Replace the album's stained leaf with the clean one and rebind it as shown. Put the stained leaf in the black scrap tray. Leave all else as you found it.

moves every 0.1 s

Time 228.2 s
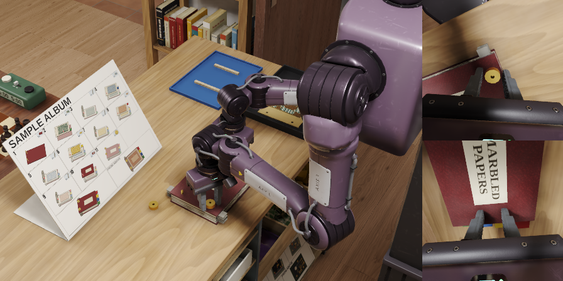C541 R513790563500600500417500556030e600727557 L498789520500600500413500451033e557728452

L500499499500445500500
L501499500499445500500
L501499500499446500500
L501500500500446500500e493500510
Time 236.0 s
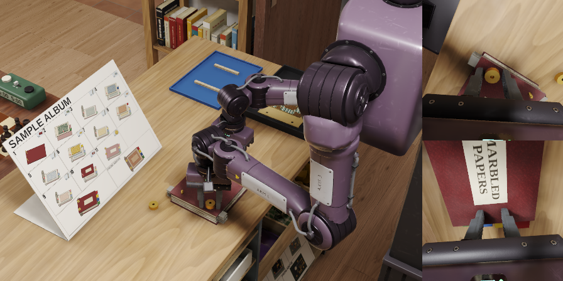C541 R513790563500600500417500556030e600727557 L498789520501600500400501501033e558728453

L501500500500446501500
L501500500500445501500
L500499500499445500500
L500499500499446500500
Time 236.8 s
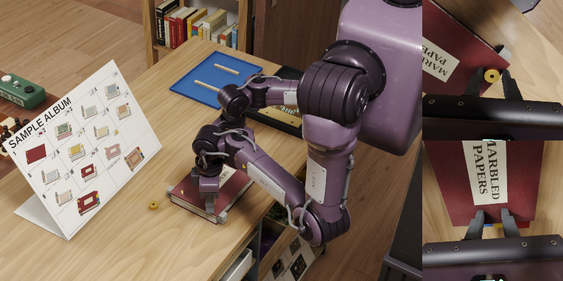C541 R513790563500600500417500556030e600727557 L498789520501600500499500400033e555728455

L500500500500446501500
L501499500500446501500
L502500500499446500500
L501499500499446500500e493501508
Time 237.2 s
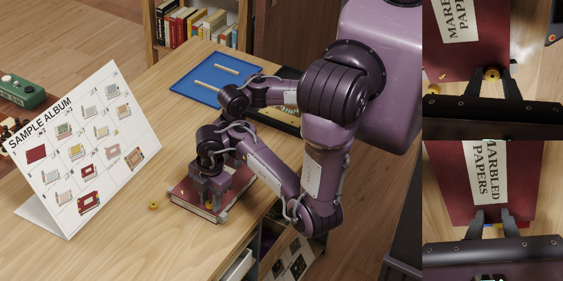C541 R513790563500600500417500556030e600727557 L498789520500600500580500440033e552728460

L500499500500445500500e497500503
L500499499500445500500e499500502
L501500499500446500500e499500501
L501500500500446500500e500500500
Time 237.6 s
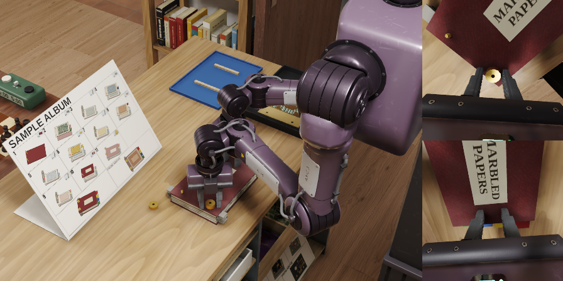C541 R513790563500600500417500556030e600727557 L498789520501600500598499519033e552728461

L501499500499445500500e500500500
L500499500499445500500e499499502
L500500500500458501500
L501500500500480501500
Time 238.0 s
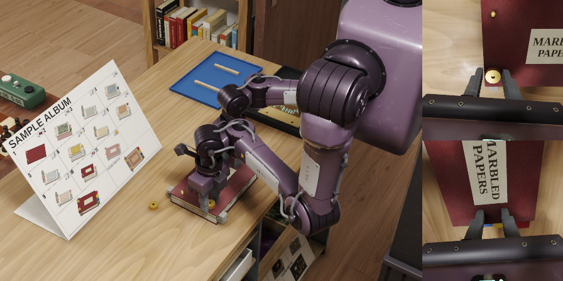C541 R513790563500600500417500556030e600726557 L498789520501600500563500578033e552728461

L501499500500495500500
L501499499
hold
L501500499500500500467
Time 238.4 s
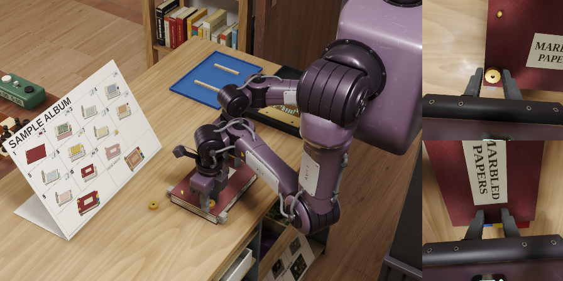C541 R513790563500600500417500556030e600726557 L498789520500600500554500584033e552728462

hold
hold
L501499500
hold
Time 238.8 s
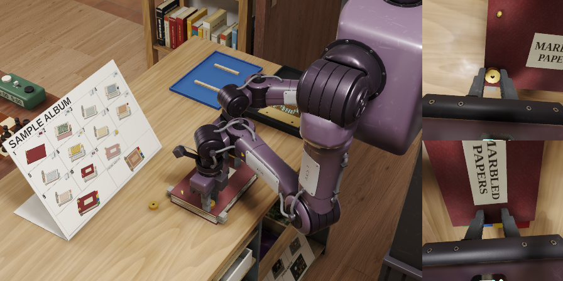C541 R513790563500600500417500556030e600726557 L498789520501600500554500584023e552728462

hold
L500499500500513500500
L500499500500535500500
L500499500500549500500
